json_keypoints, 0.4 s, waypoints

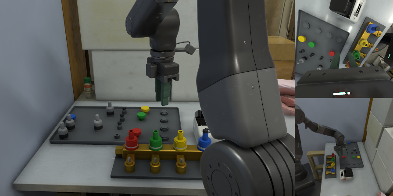R 488 -28 914, 1 0 -100, -99 -11 -1, 26. Base. Camera -186 249 1228, 87 -30 -39, -33 -94 -1
{"arm": {"points": [487.1, -27.9, 1034.1, 510.6, -25.3, 914.3, 465.3, -30.5, 914.0]}, "base": [0.0, 0.0, 0.000]}

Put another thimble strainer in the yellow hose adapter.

{"arm": {"points": [616.3, 62.2, 986.9, 638.6, 65.4, 866.8, 593.6, 58.2, 867.0]}, "base": [-0.1, 0.0, 0.000]}
